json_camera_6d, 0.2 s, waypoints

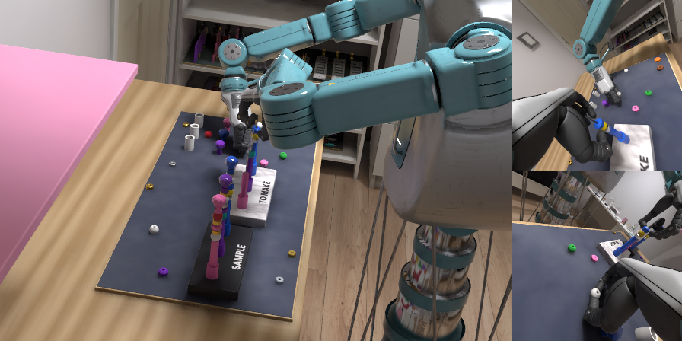R -39 -46 1986, -10 88 46, 18 47 -87, 4, tips 18 32 106, 18 58 108, 6 44 68. L -5 -77 1796, -13 85 52, 53 50 -68, 17, tips 17 -24 107, 17 -69 107, 6 -43 74. Base. Camera 939, 10 -87 -49
{"right": {"position": [-0.039, -0.046, 1.986], "rotation": [0.979, 0.006, 0.204, 0.177, 0.469, -0.865], "gripper": 0.004, "thumb": [0.018, 0.032, 0.106], "index": [0.018, 0.058, 0.108], "middle": [0.006, 0.044, 0.068]}, "left": {"position": [-0.005, -0.077, 1.796], "rotation": [0.835, -0.190, 0.516, 0.535, 0.497, -0.683], "gripper": 0.017, "thumb": [0.017, -0.024, 0.107], "index": [0.017, -0.069, 0.107], "middle": [0.006, -0.043, 0.074]}, "base": [0.000, 0.000, 0.000]}

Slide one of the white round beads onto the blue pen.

{"right": {"position": [-0.037, -0.048, 1.984], "rotation": [0.979, 0.004, 0.204, 0.178, 0.468, -0.866], "gripper": 0.001, "thumb": [0.018, 0.033, 0.105], "index": [0.019, 0.055, 0.106], "middle": [0.006, 0.044, 0.065]}, "left": {"position": [-0.003, -0.094, 1.787], "rotation": [0.835, -0.190, 0.516, 0.535, 0.497, -0.683], "gripper": 0.017, "thumb": [0.017, -0.024, 0.107], "index": [0.018, -0.069, 0.107], "middle": [0.006, -0.043, 0.074]}, "base": [0.000, 0.000, 0.000]}
